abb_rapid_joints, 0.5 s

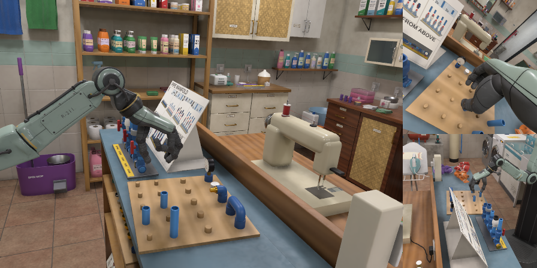R joints 29 4 120 -9 -85 12, 514 -254 141, 4 -2 -100, 73 -68 4, 40, tips 19 27 148, 31 85 150, 8 85 149, -13 49 79. Torso joints 754. Camera -170 -747 500, 84 44 -32, 48 -88 6
MoveAbsJ [29.0,3.8,120.3,-8.6,-85.4,12.0], vmax, fine, tool0;
g_MoveTo 39.6;
Set_thumb [19.1,26.5,148.4];
Set_index [30.6,85.2,150.1];
Set_middle [8.0,85.2,149.4];
Set_ring [-13.3,48.5,79.4];
Set_torso [753.7];

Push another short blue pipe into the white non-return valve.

MoveAbsJ [37.9,0.2,114.4,-4.0,-75.1,5.8], vmax, fine, tool0;
g_MoveTo 39.5;
Set_thumb [19.8,26.5,148.4];
Set_index [30.5,84.9,150.0];
Set_middle [7.9,85.6,149.4];
Set_ring [-13.3,48.5,79.5];
